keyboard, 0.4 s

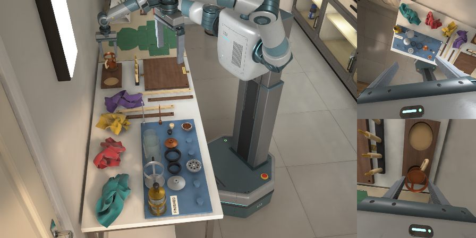R -464 1267 2039, 0 100 0, -100 0 -10, 77. L -39 730 1198, 0 100 0, -56 0 83, 128. Base. Camera 1377, -1 67 74, 100 1 0

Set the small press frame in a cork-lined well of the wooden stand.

R> d2 s1 q18 x8
